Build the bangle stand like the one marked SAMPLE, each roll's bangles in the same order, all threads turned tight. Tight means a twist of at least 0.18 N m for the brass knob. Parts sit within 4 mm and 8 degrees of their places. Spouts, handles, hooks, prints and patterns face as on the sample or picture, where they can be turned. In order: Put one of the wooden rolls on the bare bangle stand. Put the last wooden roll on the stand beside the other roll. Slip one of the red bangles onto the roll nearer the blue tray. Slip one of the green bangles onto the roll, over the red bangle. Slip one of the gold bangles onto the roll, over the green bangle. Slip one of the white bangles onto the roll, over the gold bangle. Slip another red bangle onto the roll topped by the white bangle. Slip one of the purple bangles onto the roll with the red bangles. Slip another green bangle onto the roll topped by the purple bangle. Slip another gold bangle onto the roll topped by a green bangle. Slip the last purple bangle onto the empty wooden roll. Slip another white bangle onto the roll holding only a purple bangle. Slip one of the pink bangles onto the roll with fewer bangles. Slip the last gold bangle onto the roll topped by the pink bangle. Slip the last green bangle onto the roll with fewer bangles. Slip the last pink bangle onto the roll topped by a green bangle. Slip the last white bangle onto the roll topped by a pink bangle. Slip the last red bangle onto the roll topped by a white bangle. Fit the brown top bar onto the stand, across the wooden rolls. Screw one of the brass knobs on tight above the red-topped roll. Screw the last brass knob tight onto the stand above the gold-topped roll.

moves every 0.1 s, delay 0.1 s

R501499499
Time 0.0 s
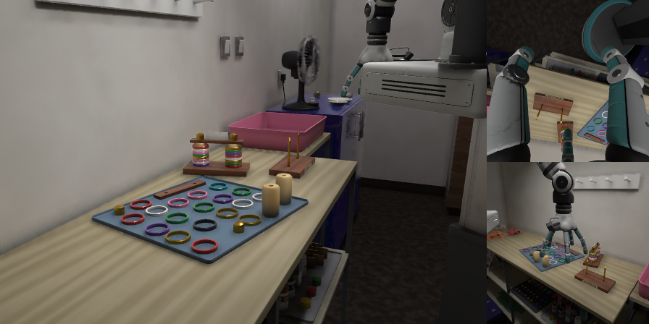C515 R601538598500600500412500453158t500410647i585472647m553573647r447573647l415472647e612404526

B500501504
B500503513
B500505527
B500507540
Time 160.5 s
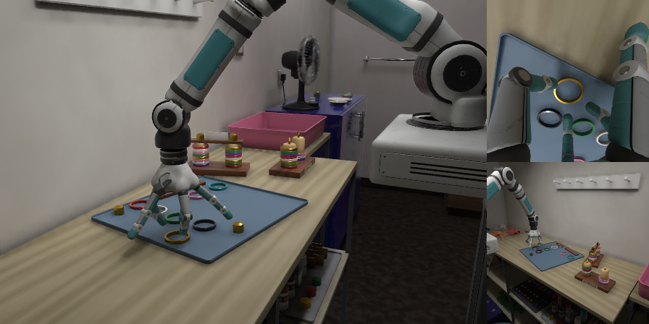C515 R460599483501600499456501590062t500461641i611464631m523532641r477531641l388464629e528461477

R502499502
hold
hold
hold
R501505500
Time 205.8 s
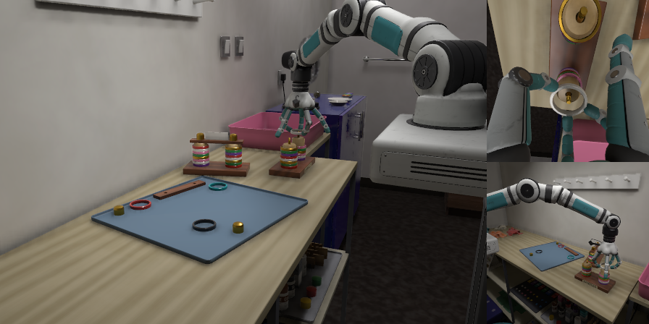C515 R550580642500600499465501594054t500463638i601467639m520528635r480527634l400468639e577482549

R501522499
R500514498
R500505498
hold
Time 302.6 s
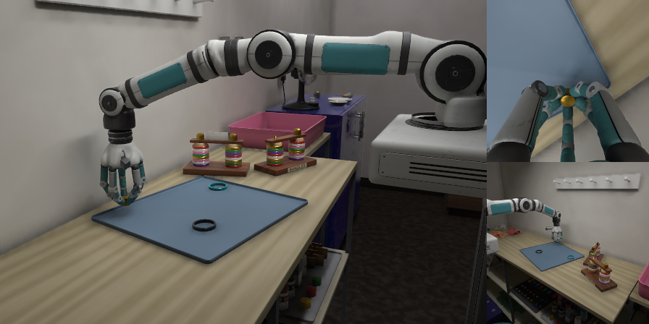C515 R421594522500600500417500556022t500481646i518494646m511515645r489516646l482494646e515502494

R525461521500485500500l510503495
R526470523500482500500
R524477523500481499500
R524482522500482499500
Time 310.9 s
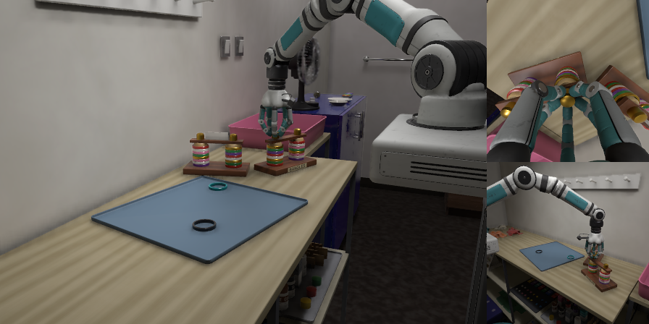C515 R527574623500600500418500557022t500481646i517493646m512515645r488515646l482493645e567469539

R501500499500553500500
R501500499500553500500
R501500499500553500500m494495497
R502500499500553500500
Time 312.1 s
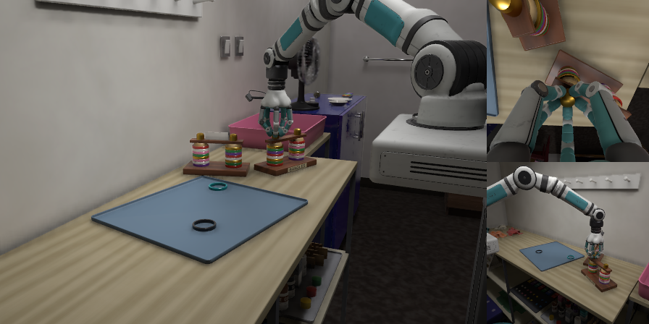C515 R527575623500600500599500517022t500481646i517493646m511515646r488515646l482493645e567469539

R501500498500553500500
R501500498500554500500
R501500498500553500500
R501500498500539500500
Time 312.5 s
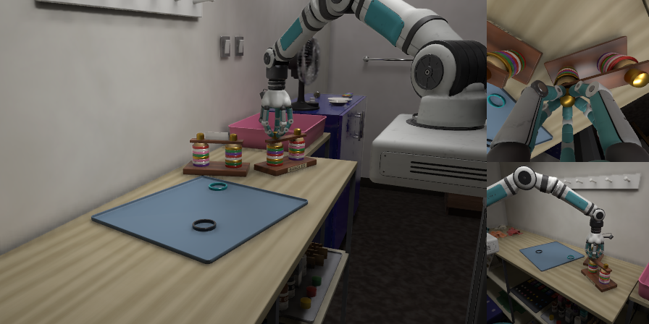C515 R527575623500600500581500441022t500481646i517493646m511515645r488515646l482493645e567469539

R501500498500518500500
hold
hold
R501499499500500500500
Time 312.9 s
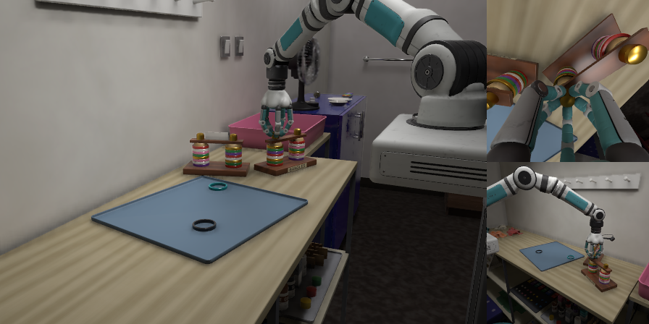C515 R527575623500600500563500423022t500481646i517493646m511515645r488515646l482493645e567469539

hold
hold
Rt499508496r506491495
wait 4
R501499498500498500500i490502495m495496497r505492495l509503496
R501500498500496500500t500503498i496501498m498498499r502496498l504501498
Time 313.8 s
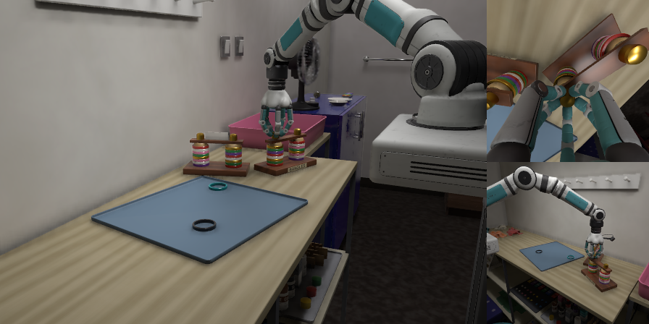C515 R527575623500600500563500423022t500481646i517493645m511515645r488515646l482493645e567469539

R500501498500495500500t500499500i501500500m501500500r500501500l500501500
R500500498500490500500m501500500l499500500
R500500498500473500500m501501500r500501500
R501500498500457500500t500499500i500499500l499500500
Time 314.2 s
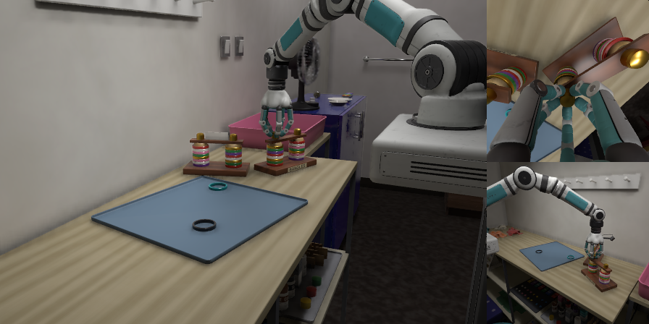C515 R527575623500600500570500429024t500479646i519493646m512516646r487516646l480492646e567469539

R501499499500449500500i501499500m501501500r499501500l499500500
R500499499500448500500
R500499499500448500500i500499499
R501498499500448500500
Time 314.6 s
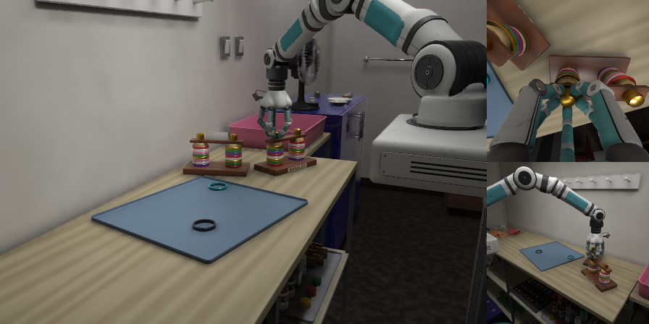C515 R527575623500600500600500491027t500478646i520493646m513517646r487517646l480492646e567469539

R501498499500447500500
R501499499500447500500
R500499498500448500500i499501500
R500499498500448500500
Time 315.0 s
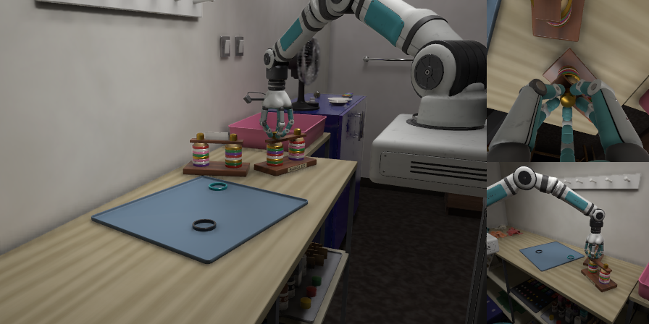C515 R527575623501600500577499564027t500478646i520492645m513517646r486517646l479492646e567469539

R501498499500448500500
R501498499499448500500
R501499499499447500500
R501499499500447500500
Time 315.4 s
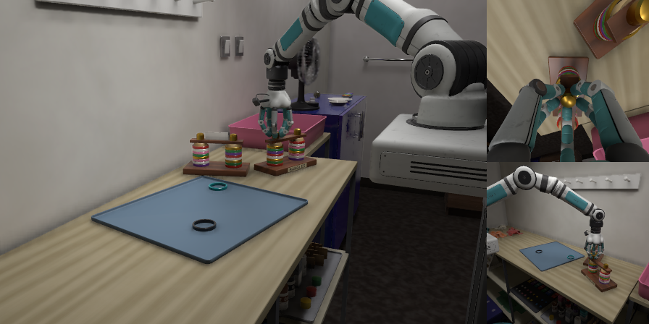C515 R527575623500600500510500600027t500478646i520493646m513517646r486517646l479492646e567469539

R500499499500448500500
R500499499500448500500
R501499499500448500500i500499500
R501498499500448501500
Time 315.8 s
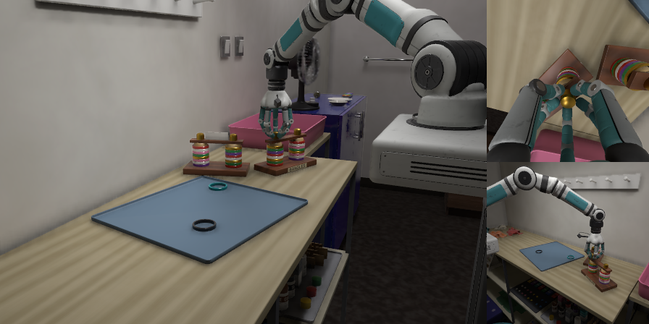C515 R527575623500600500437500577028t500478646i520493646m513518646r486517646l479492646e567469539

R500498499500447500500t500499500i501500500m500501500r500501500
R500499499500447500500i501500500
R500499498500448500500
R501499499500448500500i501500500r500501500l499501500
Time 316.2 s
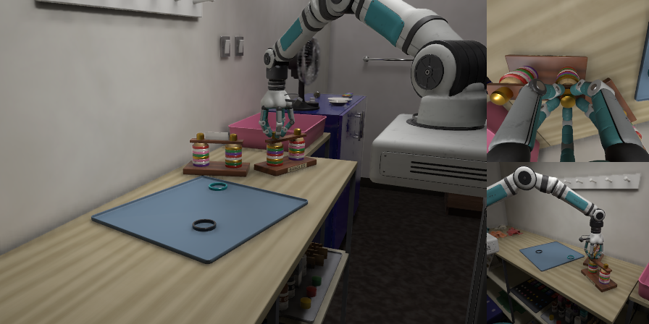C515 R527575623500600500400500510029t500478646i520493646m513518646r486518646l479492646e567469539

R501499499500447500500t500499500i502500500m501501500l498501500
R501499499500447500500i502500501
R500498499500448501500r500501501l499500501
R500498499500448501500
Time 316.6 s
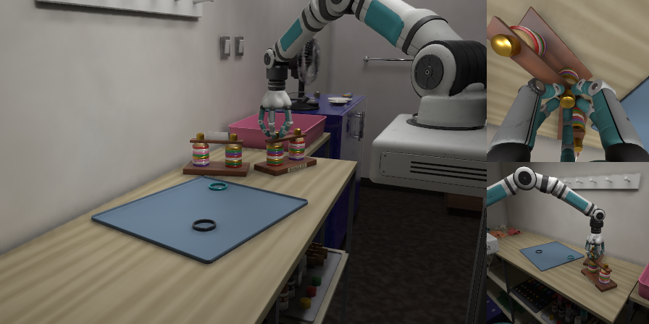C515 R527575623500600500423500436030t500477646i522492646m514519646r486518646l478493646e567469539

R501499499501448500500r500501500
R501499499501448500500m500500501
R500499498500448500500t500500501
R501499498500461500500
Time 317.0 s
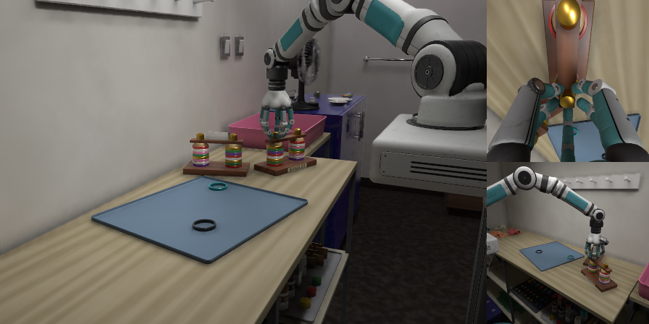C515 R527575623500600500489500401031t500476646i523492647m514519646r486519646l477493647e567469539

R501499499500482500500
hold
hold
Rt500501500m499499500l501500500
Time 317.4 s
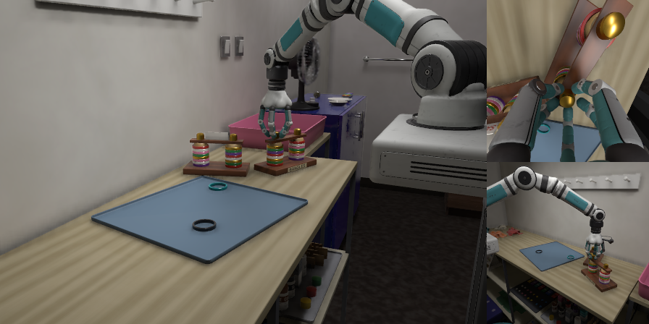C515 R527575623500600500525500403031t500476647i523492647m514519647r486519646l477493647e567469539

R500499499500501500500t500505500i496502500m497496500r502497500l504501500
R500499499500503500500t500506500i495502500m497495500l505502500
R500498499500506500500i495502500m497496500r502496501l505502500
R501499498500511500500t500500499i496501499m499499499r503496500l501500499
R501499498500526500500t500505498i496501498m496495497r502497498l506501497
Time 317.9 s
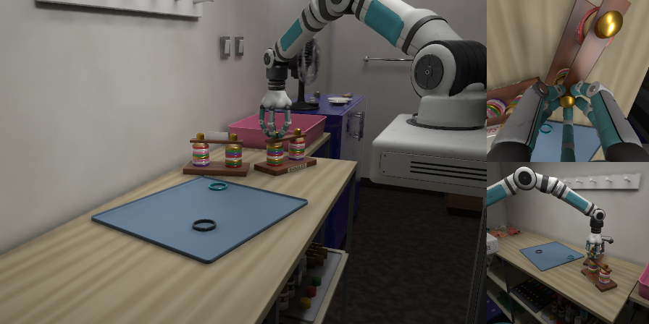C515 R527575623500600500520500402025t500480648i519494647m512516648r488517647l481494648e567469539

R501499498500543500500t500509495i492503495m493491494r504494495l510502494
R501499499501551500500t500511495i489505494m492490493r506492494l514503493
R501498499501553500500m492490493
R501498499500553500500
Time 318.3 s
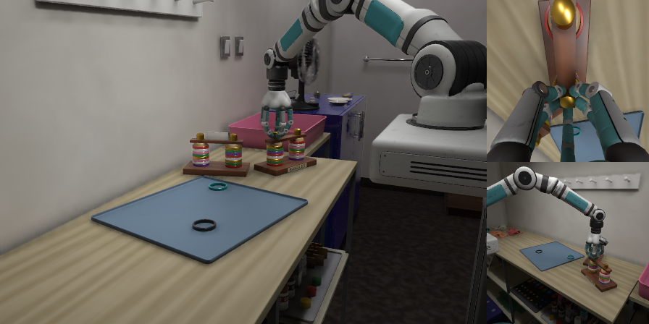C515 R527575623500600500466500406022t500481647i517494646m511515647r489516646l481495646e567469539

R500498499500553500500i491504495
R500498499500553500500r506491495
R501498499500553500500
R501498499500553500500
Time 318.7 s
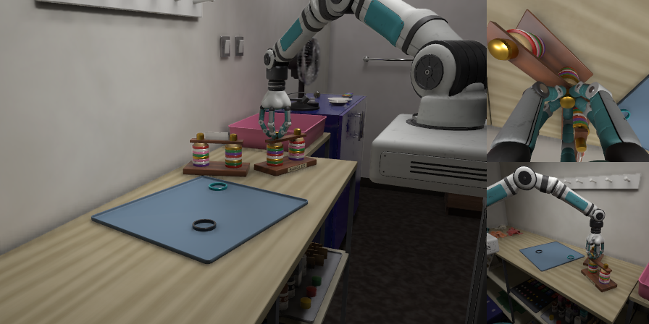C515 R527575623500600500409500458022t500482647i517494646m511515646r489516646l481495646e567469539

R501498499500553500500
R501498499500553500500
R501498499500553500500
R501498499500553500500m491490494l513501494
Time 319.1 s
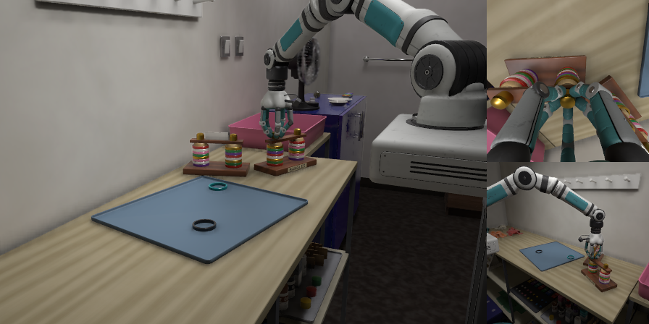C515 R527575623500600500406500535022t500482647i517495646m511515647r489516646l482495646e567469539

R501498499500553500500
R501498499500553500500
R501498499500553500500
R501498499500553500500
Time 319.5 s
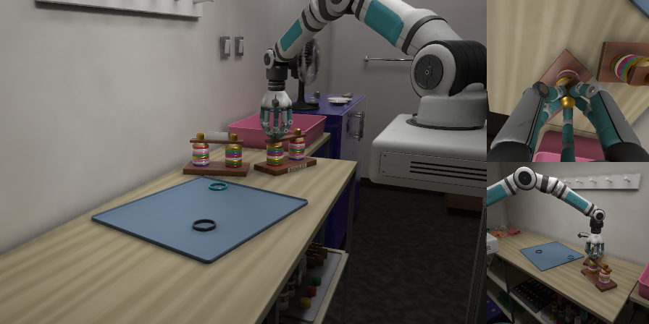C515 R527575623500600500459500591022t500482647i517495646m511515647r489516646l482495646e567469539

R501498499500553500500
R502498498500553500500
R502498498500553500500
R501498498500553499500
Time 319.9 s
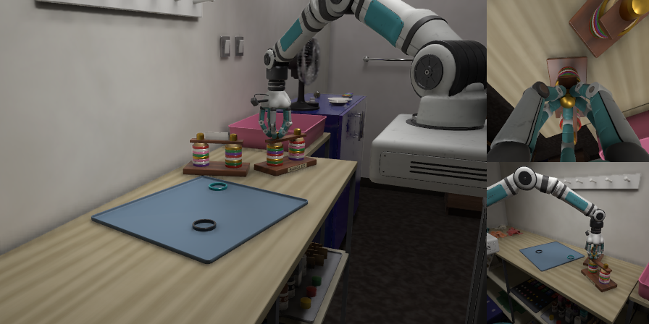C515 R527575623500600500536500593022t500482647i518495646m511515647r489516646l482495646e567469539

R501498498500553499500
R501498498500553500500
R501498498500553500500m490490492r505492495l513500493
R501499498500553500500
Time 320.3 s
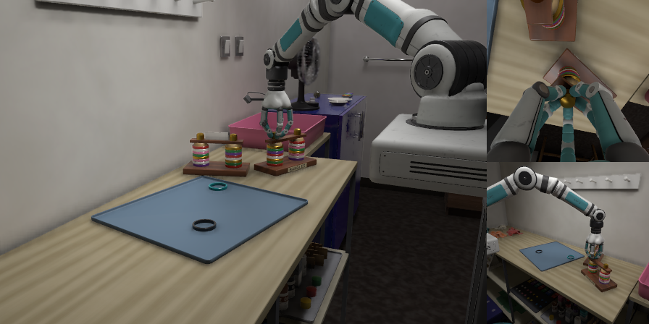C515 R527575623500600500592500540022t500481647i518494646m511515647r489516646l482495646e567469539

R501499498500553500500
R501498498500553500500
R501498498500553500500
R501498498500553500500
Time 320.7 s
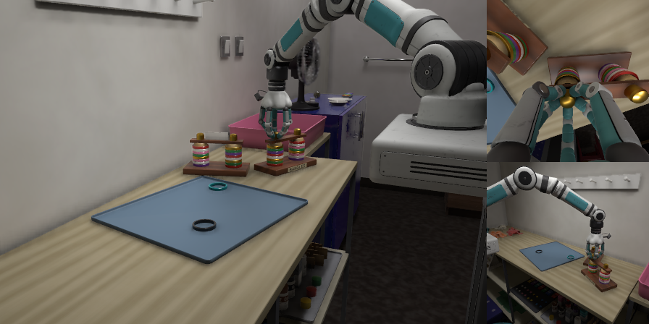C515 R527575623500600500593500463021t500481647i517494646m511515646r489515646l482494646e567469539

R501498498500539500500m492490494
R500498498500518499500
hold
hold
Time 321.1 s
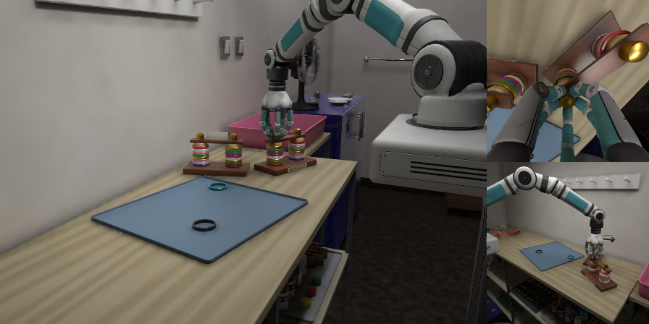C515 R527575623500600500559500420021t500481647i517494646m511515646r489515646l482494646e567469539

Ri491503495r505493495l512501494
R501498498500498500500t500504498i496502498m496495497r503497498l506501497
R501498498500497500500t500499500i500501500m500500501r500500501l501500500
R501498498500495500500i501500500m500501500r500501500l499500500
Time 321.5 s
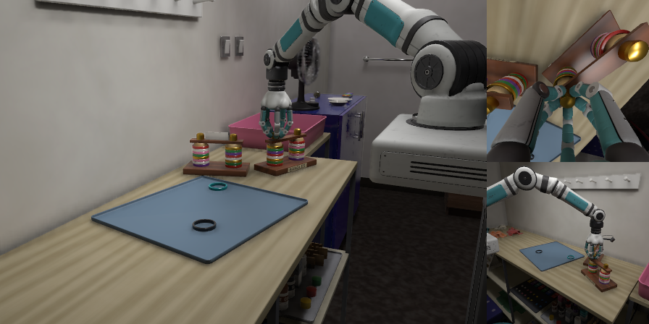C515 R527575623500600500560500420022t500481647i518494646m511515647r488515646l481494646e567469539

R500499498500490500500m501501500r500501500
R500499499500473500500t500500499i501500499r500501499l499500499
R500499499500456501500t500499499i501499499m501501499r499501499
R501499499500449501500t500497500i503498500m502503500r498503500l497499500
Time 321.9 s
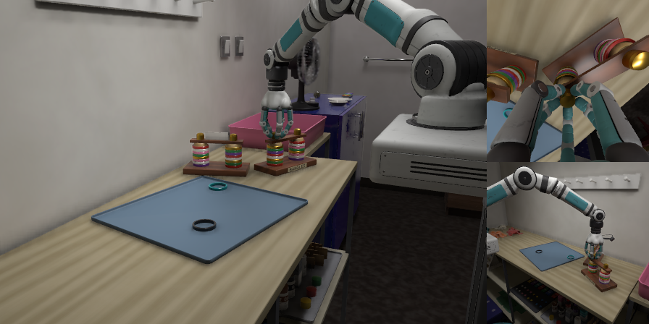C515 R527575623500600500575500434025t500479647i520494646m512517647r488517646l480493646e567469539

R501498499500448500500t500497500i503498500m502502500r498502500
R501498499500447500500i502499500m502502500r499501500l499500500
R500499499500447500500m501501500l499500500
R501499499500447500500r500500501
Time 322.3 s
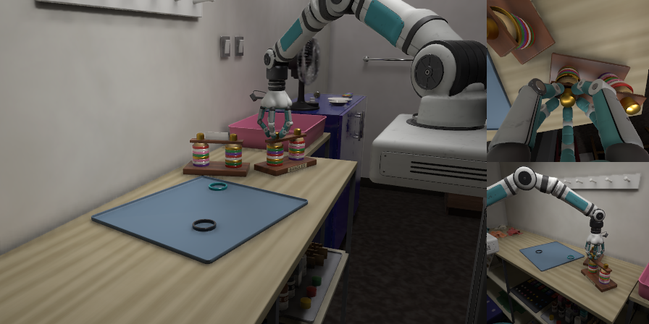C515 R527575623500600500600500506031t500476647i522492646m514519647r486519646l478492646e567469539

R500499499500447500500i500500501r500501501
R501499499500447500500
R501499499500447500500
R501498499500447500500
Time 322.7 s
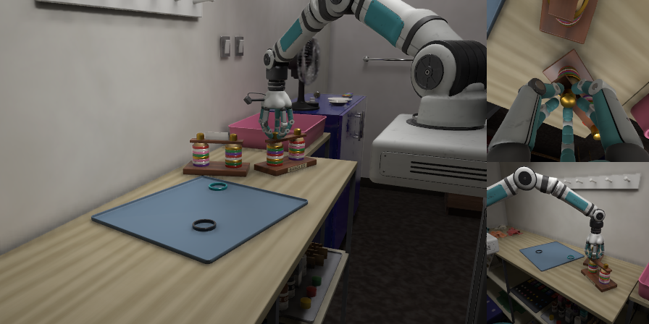C515 R527575623500600500566500575032t500476647i523492647m514519647r486519647l477493646e567469539

R500498498500447500500
R500499498500447500500
R500499499500447500500
R501499499500447500500
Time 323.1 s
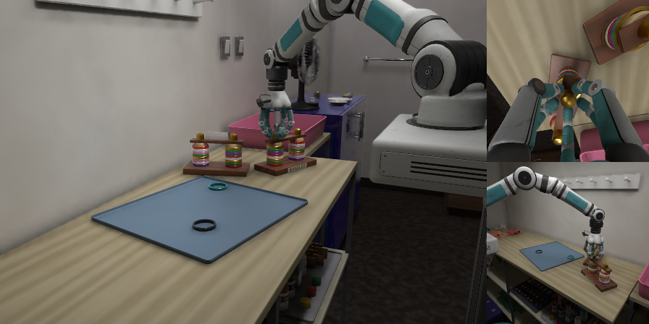C515 R527575623500600500493500600032t500476647i523492647m514519647r486519647l477493646e567469539

R501498499500448500500
R501498499500448500500
R501499499500447500500
R501499499500447500500
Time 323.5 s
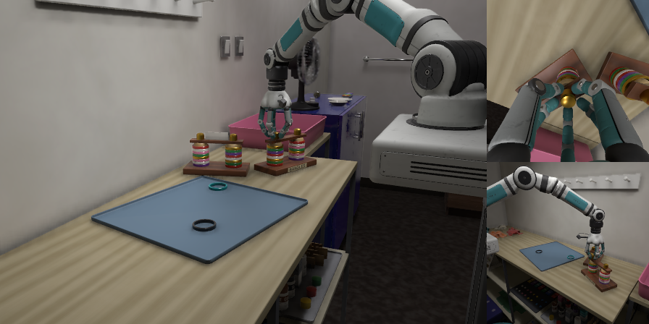C515 R527575623500600500424500565032t500476647i523492647m514519647r486519647l477493646e567469539

R500499499500447500500
R500498499500447500500
R500499498500447500500
R501499498500447500500
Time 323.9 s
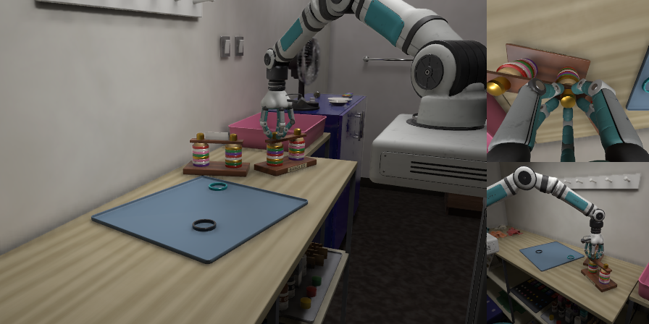C515 R527575623500600500400500492032t500476647i523492647m514519647r486519647l477493646e567469539

R501499499500447500500
R501498499500447500500
R500498499500447500500
R500499499500447500500
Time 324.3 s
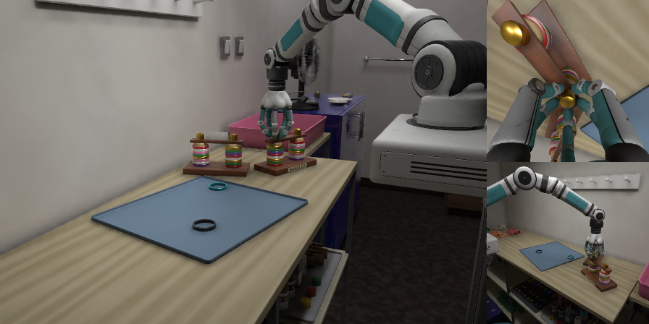C515 R527575623500600500436500423032t500476647i523492647m514519647r486519647l477493646e567469539

R500499499500447500500
R501499499500448500500
R501498499500461501500
R501499499500482501500
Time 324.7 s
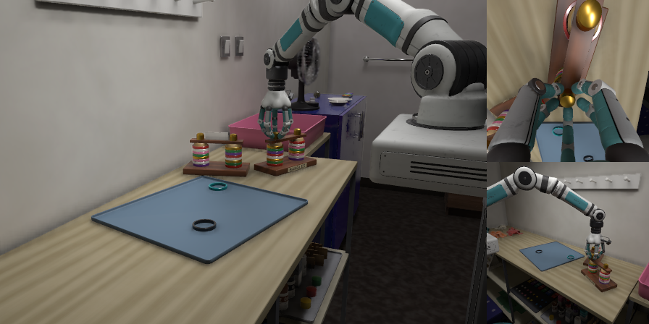C515 R527575623500600500509500400032t500476647i523492647m514519647r486519647l477493646e567469539

hold
hold
Rt500501500i499501500
R500498499501502500500t500504500i496502500m497497500r502497500l503501500
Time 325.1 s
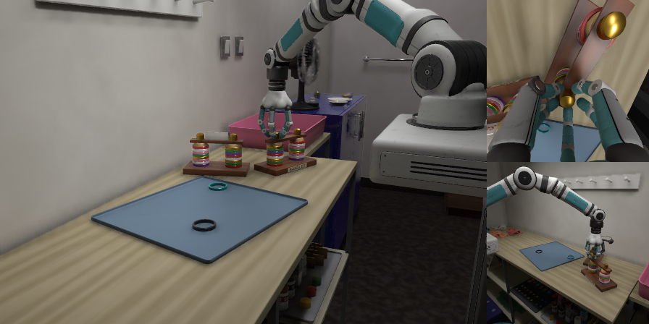C515 R527575623500600499525500403032t500476647i523492647m514519647r486519647l477493646e567469539

R500498499501503500500t500505500i495502500m497496500r503496500l504501500
R500499498500505500500t500505500i495502500m497495500r503496500l504501500
R501499498500510500500t500502500m498496500r502496500l504502500
R501499499500527500500t500503498i495501497m497497498r502497498l503501498
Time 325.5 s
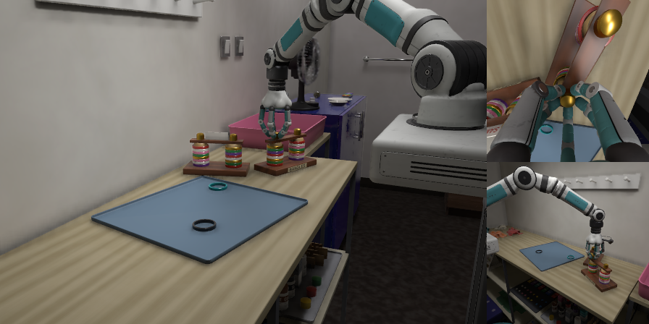C515 R527575623500600500518500402024t500480647i519494648m512516647r488517647l480493647e567469539

R501499499500544500500t500507496i491503494m494494495r505493495l507502496
R501499499500551500500t500510495i487505493m492491493r507490493l511503494
R501499499500552500500t500509496i489504494
R500498499500553500500t500508496l511502495
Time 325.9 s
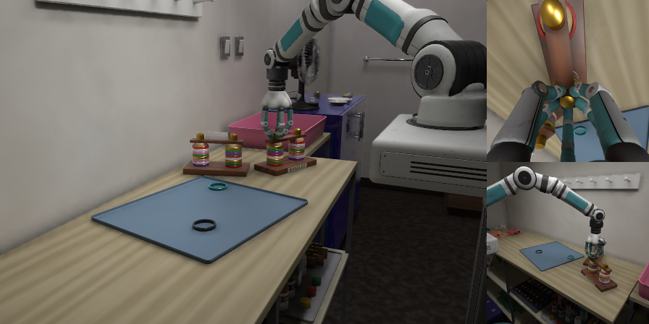C515 R527575623500600500457500410022t500481646i517494646m511515646r489516646l481495646e567469539

R500498499500553500500
R501498499500553500500
R501498499500553500500
R501498499500553500500
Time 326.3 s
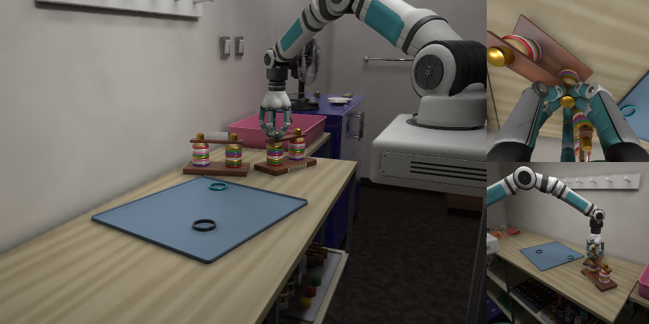C515 R527575623500600500405500467022t500481646i517494646m511515646r489516646l481495646e567469539

R501498499500553500500
R501499499500553500500i490505494m492492494r506490494l511501495
R501499499500553500500
R501498499500553500500
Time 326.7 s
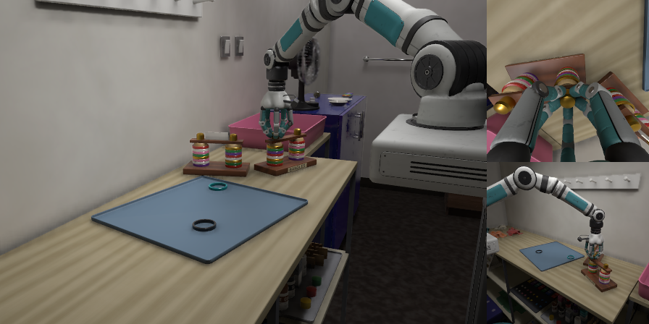C515 R527575623500600500410500544022t500481646i517495646m511515646r489516646l482494646e567469539

R501499499500553500500
R501499499500553500500
R501498499500553500500
R501499499500553500500
